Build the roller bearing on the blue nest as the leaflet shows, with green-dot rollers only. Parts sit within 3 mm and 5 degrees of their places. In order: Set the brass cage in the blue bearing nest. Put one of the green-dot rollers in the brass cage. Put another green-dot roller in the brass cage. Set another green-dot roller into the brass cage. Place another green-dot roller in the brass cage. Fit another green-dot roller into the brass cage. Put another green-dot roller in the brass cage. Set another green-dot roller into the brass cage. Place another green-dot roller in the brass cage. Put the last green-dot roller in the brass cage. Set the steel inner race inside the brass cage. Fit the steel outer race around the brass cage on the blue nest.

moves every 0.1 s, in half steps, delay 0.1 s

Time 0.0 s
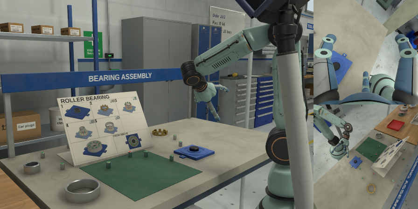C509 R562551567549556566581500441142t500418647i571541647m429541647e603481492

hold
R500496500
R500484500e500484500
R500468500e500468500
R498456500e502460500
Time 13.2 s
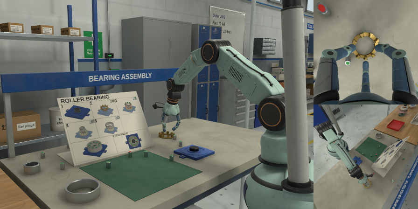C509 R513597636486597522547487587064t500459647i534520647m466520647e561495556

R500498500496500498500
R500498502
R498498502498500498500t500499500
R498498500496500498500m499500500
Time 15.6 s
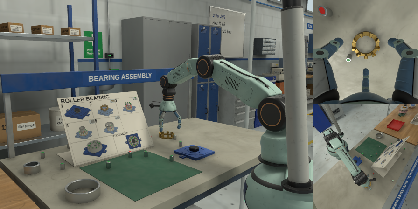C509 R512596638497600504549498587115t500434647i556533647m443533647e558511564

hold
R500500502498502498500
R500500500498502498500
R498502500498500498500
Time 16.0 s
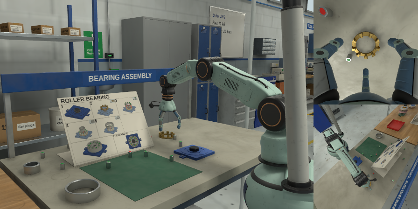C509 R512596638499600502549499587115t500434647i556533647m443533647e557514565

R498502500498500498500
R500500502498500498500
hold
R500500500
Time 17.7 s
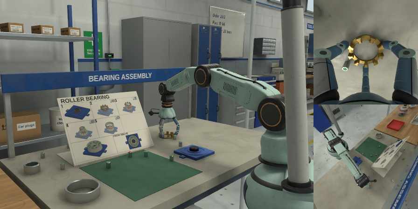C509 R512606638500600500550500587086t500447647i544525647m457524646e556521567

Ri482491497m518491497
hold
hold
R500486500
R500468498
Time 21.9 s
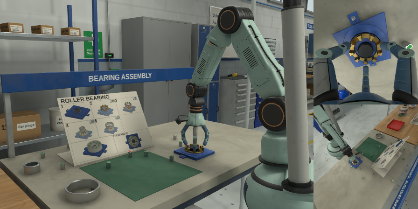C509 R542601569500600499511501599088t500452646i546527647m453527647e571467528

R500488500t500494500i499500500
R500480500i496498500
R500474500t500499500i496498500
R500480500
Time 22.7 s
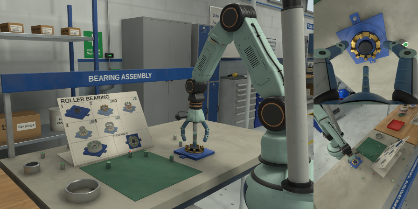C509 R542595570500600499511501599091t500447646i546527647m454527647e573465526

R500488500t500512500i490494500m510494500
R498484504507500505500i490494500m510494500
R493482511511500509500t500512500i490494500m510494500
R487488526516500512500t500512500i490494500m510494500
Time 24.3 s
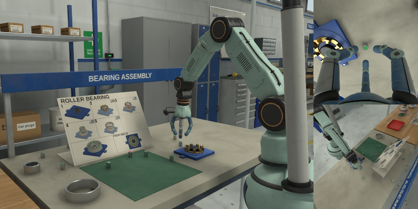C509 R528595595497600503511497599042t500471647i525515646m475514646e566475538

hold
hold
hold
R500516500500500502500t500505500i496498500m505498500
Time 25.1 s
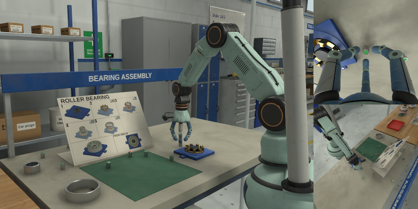C509 R528602595500600500511500599033t500476647i522513647m479512647e564479542

R500510500t500505500i496498500m505497500
Rt500505500i495498500m505497500
Rt500505500i495498500m505497500
Rt500505500i495497500m505497500
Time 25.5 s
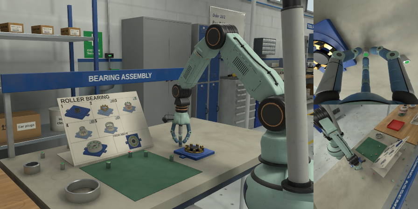C509 R528604595500600500511500599020t500483647i516510647m485509647e563481543

Rt500505500i495497500m505497500
Rt500501500i495497500m503498500
Rt500503499i497498499m504498498
R500498500t500507496i492495495m509495494
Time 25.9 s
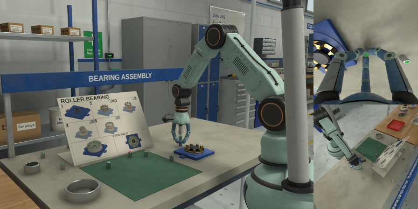C509 R528604595500600500511500599015t500485647i514508648m487508648e563481543

R500486500t500509495i490494493m511494493
R502470498i490495494
R509446491m510494495
R518430480
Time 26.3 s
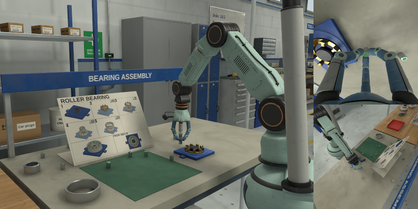C509 R528599594500600500511500599013t500486646i513508646m488507646e564479542

R539444457t500507497i491494495
R559472437t500508496i490493494m511493494
R559496435t500509496i489493494m512493493
R546512446t500510495i488492493m513492492
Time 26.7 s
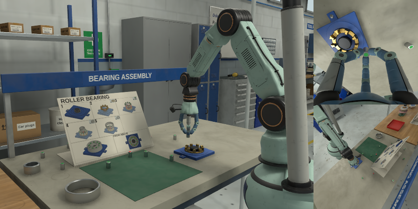C509 R538589584499600501511500599013t500486646i513508646m488507647e572468531

R527524471498500498500t500511495i487492493m514492492
R509526491
R502516500
R500504500
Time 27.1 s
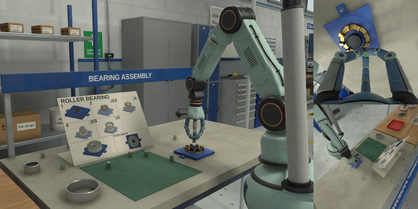C509 R543594579500600500511500599012t500486646i513508646m488507646e574466529

hold
hold
R500504502
R500508502
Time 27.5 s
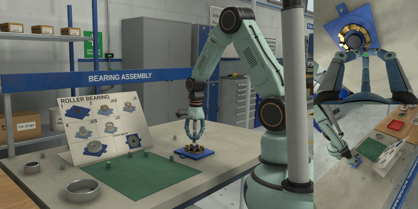C509 R543594579500600500511500599012t500486646i513508646m488507646e573467529

R500514502
R500518500
R500518500
R500514500
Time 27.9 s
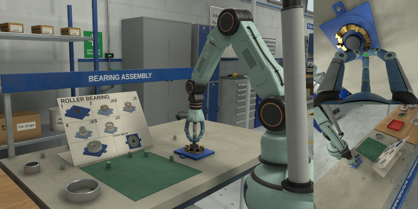C509 R543598579500600500511500599012t500486646i513508646m488507646e572468531

hold
hold
hold
R500502500t500505498i493496497m507496497
Rt500500499i499500500m501500500
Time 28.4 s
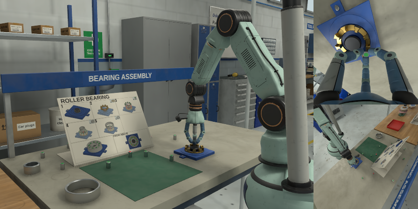C509 R543599579500600500511500599012t500486646i513508646m488507646e572469532

Rt500498500i502501500m498501500
Rt500496500i504502500m497502500
Rt500490500i509505499m490506499
Rt500486500i513507500m485509499
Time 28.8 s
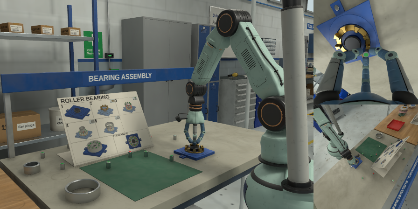C509 R543599579500600500511500599022t500481646i517510646m484509647e572469532

Rt500489500i509505500m489506500
R500496500
R500484500
R495470495502500500500
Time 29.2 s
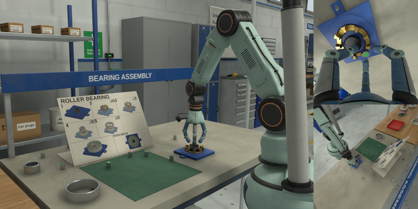C509 R543598579500600500511500599044t500470646i526515646m474515646e572468532

R483456478507500505500
R469452459511500509500
R453464441514500512500
R441482428514500516500
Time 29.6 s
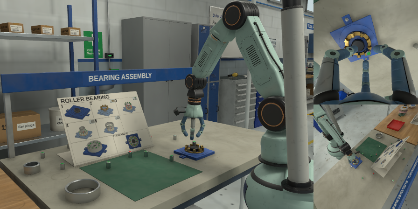C509 R538590573495600506511494599044t500470646i526515646m474515646e575463523

R436492423512500517500
R436498423506500513500
R437506427494500503500
R440514433487500493500
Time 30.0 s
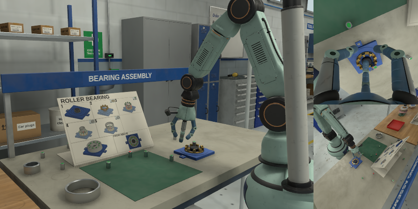C509 R522588554486598512512490599044t500470646i526515646m474515646e575460512

R447524444484500488500
R461530456486500484500
R479528476488500483500
R491522491490500487500
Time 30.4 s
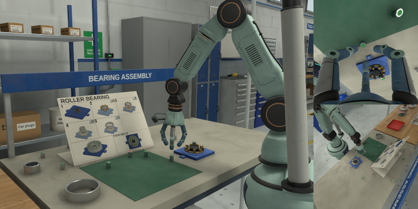C509 R514593544496600503512497599044t500470646i526515646m474515646e567464513

R498512498
R500504500
hold
hold
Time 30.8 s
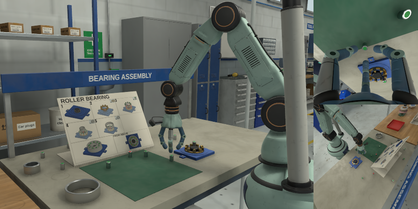C509 R514596544500600500512500599044t500470646i526515646m474515646e562466515

R502518498498498500500t500505500i496498500m504498500
R503534496
R502536498i496498500m504498500
R502528498t500505500i496498500m504498500
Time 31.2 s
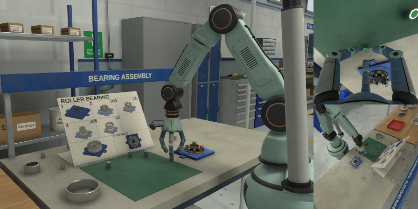C509 R514600543501600499511501599037t500474646i523513646m477514646e560468517

R502518500i496498500m504498500
R500510500t500505500i496498500m504498500
Rt500505500i496498500m504497500
Rt500505500i496497500m504497500
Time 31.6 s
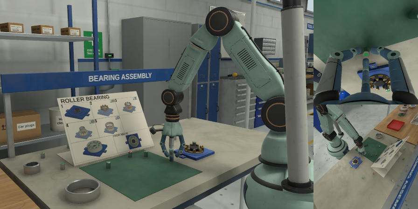C509 R514604543500600499511501599026t500480646i518511646m481511647e558470518

Rt500505500i496497500m504497500
Rt500505500i496497500m504498500
Rt500505500i496498500m504498500
Rt500501500i496498500m504498500
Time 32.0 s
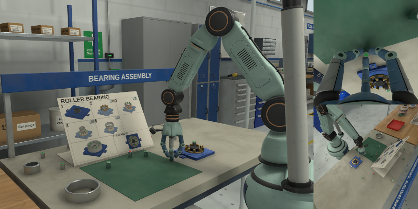C509 R514604543500600499511501599016t500486647i515508647m486508647e558470518

R500498500t500499500i500500499m505497500
R500488500t500504498i495497497m504498498
R502472502t500509496i490494495m508496495
R509452505t500510496i489494495m509495495
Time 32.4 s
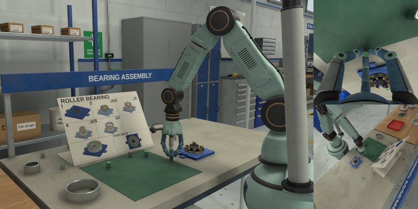C509 R514602543500600499511501599014t500485647i514508647m487507647e558469518

R522438512m509495495
R547446525
R569466538i490493494m510495494
R580484545t500508496i489492494m510494494
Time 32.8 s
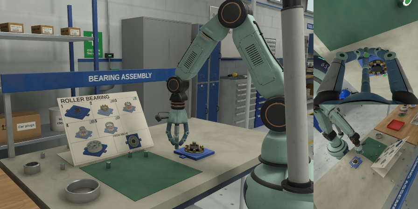C509 R522590547500600500511500599013t500487646i513508647m487507647e568463514

R584492546t500509495i488491493m511493493
R584500544t500511495i486491492m513493493
R580504543502500500500
R569512538
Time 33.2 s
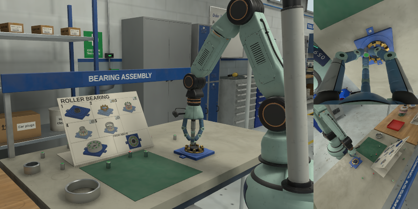C509 R540589557500600499511501599012t500487646i513508646m488507646e577460515

R554518530
R530522517
R509522505t500509495i489492493m510494494
R500514500i488491493m511494494
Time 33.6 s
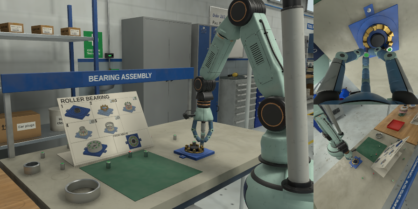C509 R550594563500600500511500599012t500487646i513508646m488507646e578461520

hold
hold
R500504500
R500510502
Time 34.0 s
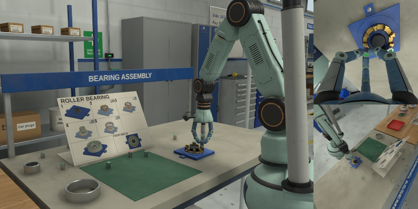C509 R550595563500600500511500599013t500487646i513508646m488507646e578461520

R500516502
R500518500
R500516500
R500514500
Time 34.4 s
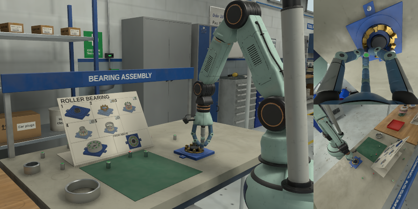C509 R550598563500600500511500599013t500487646i513508646m488507646e576463523

hold
hold
hold
R500500500t500505498i494496497m506497497
R500502500t500501500i499500500m501500500
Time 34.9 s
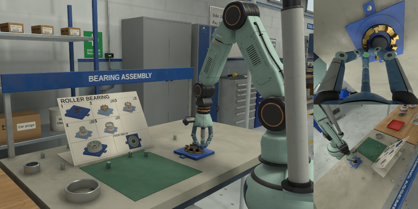C509 R550599563500600500511500599013t500487646i514508646m487507646e575463524

Rt500498500i502501500m498501500
Rt500496500i503502500m496502500
Rt500488500i509505500m491505500
Rt500484500i513507500m487507500
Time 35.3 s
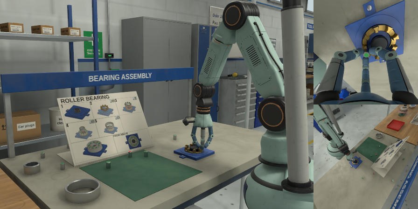C509 R550600563500600500511500599022t500482647i517510647m484509646e575463524

Rt500488500i509505500m490506500
hold
R500488500502500502500t500499500m498501500
R500472500507500505500
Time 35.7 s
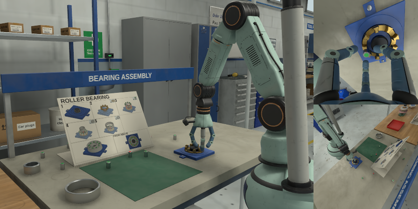C509 R550599563499600500511500599044t500470647i526515647m474515646e576463523

R479458496511500509500
R451450494513500510500
R422460491514500512500
R404478491512500515500
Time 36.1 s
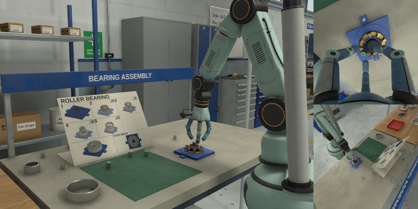C509 R542590562493599509511492599044t500470647i526515647m474515646e580459516

R394490490508500515500
R394498490506500513500
R394502490499500508500
R390502491494498501500
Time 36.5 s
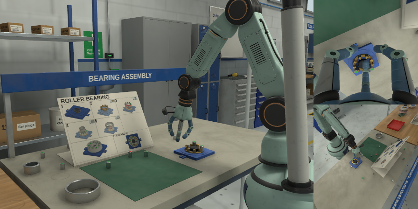C509 R519588560484598514513488598044t500470647i526515647m474515646e575460514

R388504493489498493500
R390508493487500490500
R403516493488500487500
R417526494488500485500
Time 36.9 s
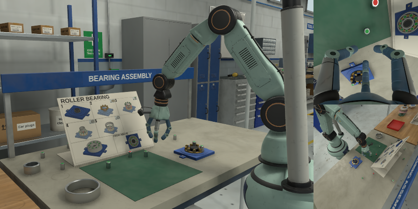C509 R493590557492600506511495599044t500470647i526515647m474515646e556472520

R445530494490500487500
R474530499493500491500
R492520499495500495500
hold
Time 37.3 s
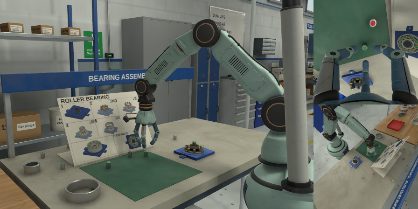C509 R486595557500600500512500599044t500470647i526515647m474515646e547480523

hold
hold
R504518500t500505500i495497500m504498500
R506534497500498500500
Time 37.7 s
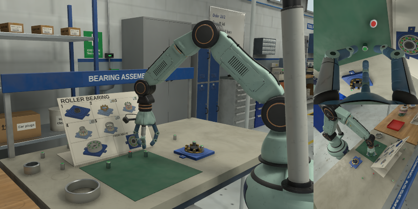C509 R485596556500600500511500599044t500470647i526515647m474515646e546481523

R504534498t500505500m504498500
R502526498t500505500i495497500m504498500
R500518500t500505500i495497500m504498500
R500510500t500505500i495497500m504498500
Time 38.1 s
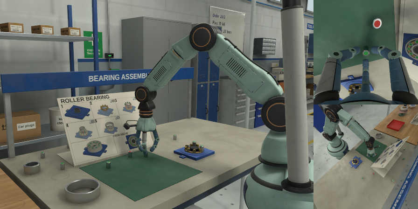C509 R486603556500600500511500599030t500478647i519511647m479512646e544484525

Rt500505500i495497500m504498500
Rt500505500i495497500m504498500
Rt500505500i495497500m504498500
Rt500505500i495497500m504498500
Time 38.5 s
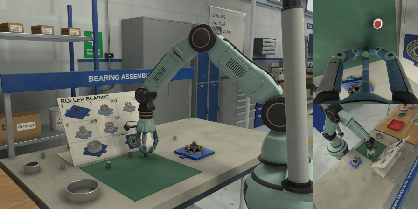C509 R486604556500600500511500599020t500483647i515508647m483510646e544484525

Rt500501500i499499499m504497500
Rm504497500
R500498500t500504498i495497497m503498498
R500486500t500509496i489494495m507496496
R502468502t500510496i488493495m508495495
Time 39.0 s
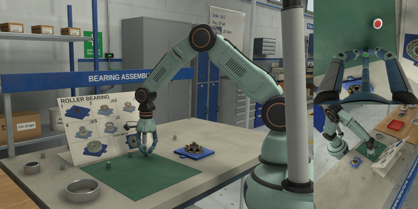C509 R486604556500600500511500599015t500484647i513507647m486508647e544484525

R517448504m509495495
R537436506
R566450510500500500500
R590470515t500509496i490493494m510495495
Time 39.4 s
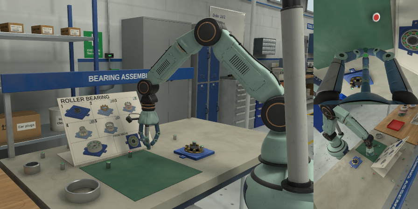C509 R492592557500600500510500599013t500486647i511507647m486508646e553474522

R601486518
R603494518t500510495i488492493m511494494
R601500518t500511495i487491492m512493493
R601504518m513493493
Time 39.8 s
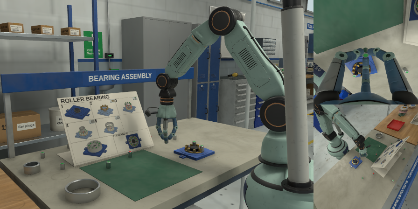C509 R511589561499600500510500599013t500486647i511507647m486508646e563468521

R588508516
R574514513t500511494
R541522507502502500500
R512526503
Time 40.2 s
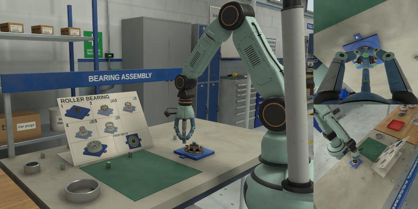C509 R531591565499600500510500599012t500486647i511507647m486508646e571464521

R500516500500500498500t500509495i489492493m511494494
Rt500508497i491493495m508495496
hold
hold
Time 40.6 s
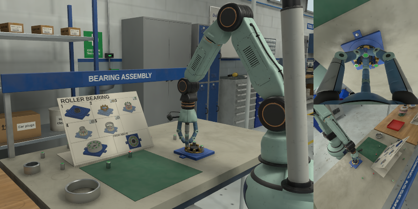C509 R533594565500600500511500599013t500486647i511507647m486508646e570465523

R498504502
R498508504
R498514504
R500518502
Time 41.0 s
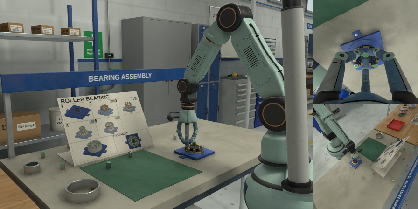C509 R532596565500600500511500599013t500486647i512507647m486508646e569466524

R500516500
R500512500
hold
hold
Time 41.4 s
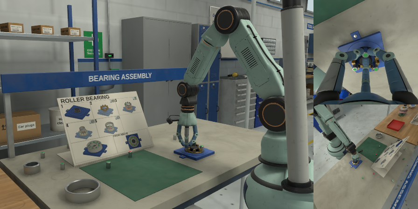C509 R532599565500600500511500599013t500486647i512507647m486508646e568467526

hold
R500502500t500504498i495497498m504497498
Rt500500501i499500500m501500500
Rt500498500i502501500m498501500
Rt500496500i504502500m497502500
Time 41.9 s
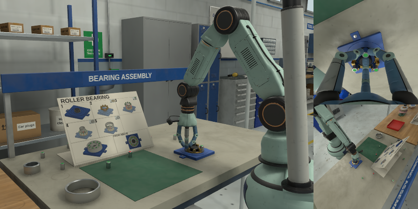C509 R532599565500600500511500599014t500485647i512507647m486508647e568468526

Rt500489499i510506499m491505500
Rt500485499i514508499m487508500
Rt500489499i511506499m491505500
R500496500i506503500
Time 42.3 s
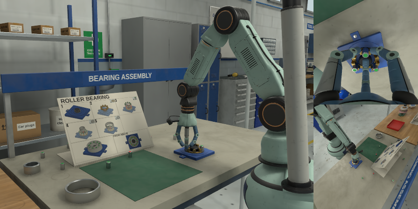C509 R532599565500600500511500599033t500475647i520512647m478513647e568468526

R500482500t500499500
R499468508502500502500
R496456531509500507500
R493456557516500512500
